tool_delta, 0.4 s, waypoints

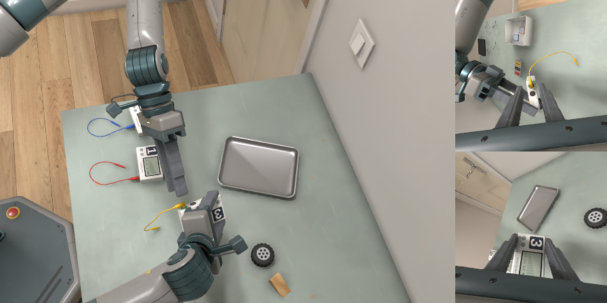R 61 997 445, 21 62 76, 27 71 -66, 59. L -25 939 466, 26 71 -66, -42 70 58, 34. Camera 1154, 7 86 51, 100 -9 0

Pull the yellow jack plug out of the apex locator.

R499500501499500498490 L499499500500500500500
